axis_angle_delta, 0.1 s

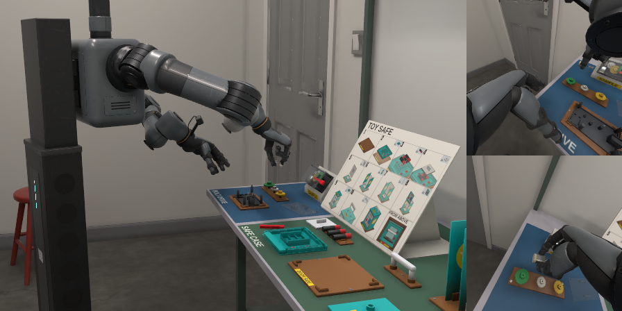R 572 -189 103, 8 16 -98, 88 -47 0, 5, tips 17 33 123, 25 62 124, 6 45 63, -14 43 56. L 387 -111 90, 32 -48 -81, -77 -63 7, 96, tips 17 13 122, 29 -106 123, 6 -107 125, -18 -107 121. Base. Camera -514 -1567 508, 54 82 -21, 84 -55 0

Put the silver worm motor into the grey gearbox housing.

right position: -1.9 -0.2 0.0; rotation: 0.01 0.02 1.00 9.0; gripper: 0.0; thumb: 0.2 0.9 -0.2; index: -0.1 -0.8 -0.2; middle: 0.0 0.0 0.0; ring: 0.0 0.0 0.0
left position: 0.0 0.0 0.0
base: 0.0 0.0 0.0
